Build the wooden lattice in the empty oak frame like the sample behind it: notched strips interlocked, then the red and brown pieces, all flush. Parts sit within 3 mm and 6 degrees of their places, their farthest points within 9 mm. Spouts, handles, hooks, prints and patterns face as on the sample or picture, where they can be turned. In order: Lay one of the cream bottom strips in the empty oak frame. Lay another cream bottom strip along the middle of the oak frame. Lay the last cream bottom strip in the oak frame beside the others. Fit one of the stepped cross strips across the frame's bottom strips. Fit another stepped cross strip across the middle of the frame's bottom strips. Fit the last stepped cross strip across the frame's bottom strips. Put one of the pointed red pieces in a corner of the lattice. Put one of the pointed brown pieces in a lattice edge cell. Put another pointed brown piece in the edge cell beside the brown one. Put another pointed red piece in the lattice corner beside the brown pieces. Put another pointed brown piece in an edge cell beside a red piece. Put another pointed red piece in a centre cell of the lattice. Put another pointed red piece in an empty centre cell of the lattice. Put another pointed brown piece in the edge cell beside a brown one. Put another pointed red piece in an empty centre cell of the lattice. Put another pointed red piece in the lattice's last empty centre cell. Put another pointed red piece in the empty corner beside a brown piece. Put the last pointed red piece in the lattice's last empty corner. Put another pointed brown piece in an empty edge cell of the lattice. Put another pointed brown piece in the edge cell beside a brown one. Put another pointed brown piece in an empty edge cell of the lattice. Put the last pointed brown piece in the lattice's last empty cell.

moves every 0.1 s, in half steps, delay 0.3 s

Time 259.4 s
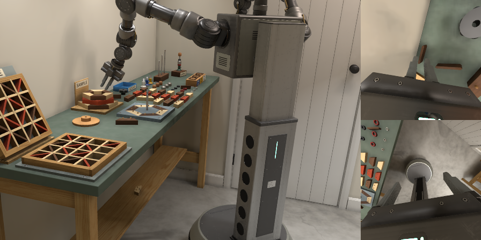C518 R585557772500600500591500543110e645473791 L405618730452587512584550478018e444504688

hold
L500500500
hold
hold
L497506502
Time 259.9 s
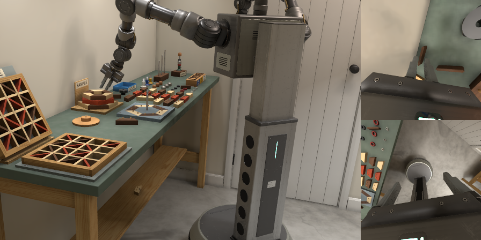C518 R586557772500600500591500543110e645473791 L405620730452587513584550478018e444506688

L492514503
L487526501500502500500
L485534503
L485530503
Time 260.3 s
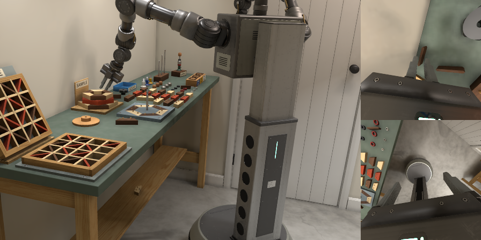C518 R586557772500600500591500543110e645473791 L404621731452587513584550478018e444507689

L489522502500500500482
hold
L500502500
hold
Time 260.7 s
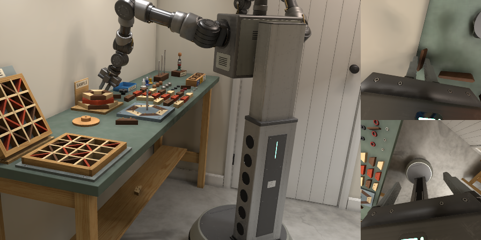C518 R585557772500600500591500543110e645473791 L401627731452587513584550477018e443512691

L500500500
hold
hold
hold
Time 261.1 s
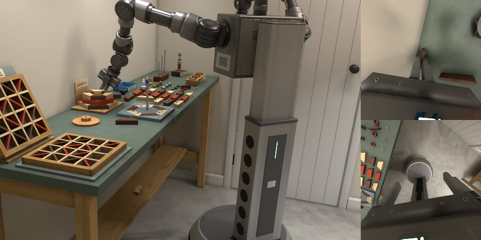C518 R586557772500600500591500543110e645473791 L401627731452587513584550477006e443513691

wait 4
L500494500
L500468500
L500438500
L502410499
L502394499
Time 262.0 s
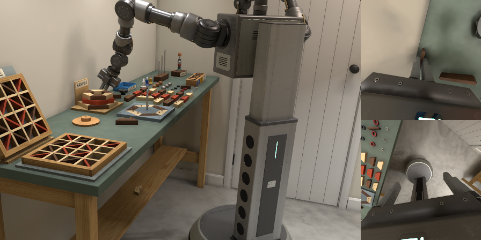C518 R586557772500600500591500543110e645473791 L401626731452587513584550477006e443513691

L502386499500500500500
L501390494500498500500
L504410469501482497500
L508436438501464494500
